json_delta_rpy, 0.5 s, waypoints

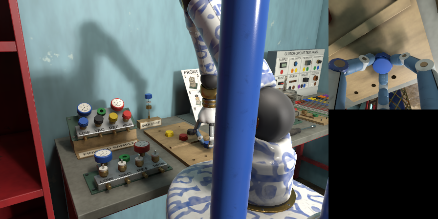R 440 -97 19, -1 -1 -100, -75 -66 1, 30, tips 0 -25 146, 19 11 145, -19 11 145. Base. Camera -306 328 407, 91 -30 -29, -31 -95 -1

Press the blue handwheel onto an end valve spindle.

{"arm": {"position": {"x": -11.6, "y": 51.6, "z": 29.7}, "rotation": {"roll": 0.0, "pitch": -0.1, "yaw": 5.7}, "grip": 0.11, "thumb": {"thumb_x": 0.0, "thumb_y": 15.8, "thumb_z": -7.1}, "index": {"index_x": -18.0, "index_y": -10.5, "index_z": -9.3}, "middle": {"middle_x": 18.3, "middle_y": -11.2, "middle_z": -9.6}}, "base": {"forward": 0.2, "left": 0.0, "turn_left": 0.0}}
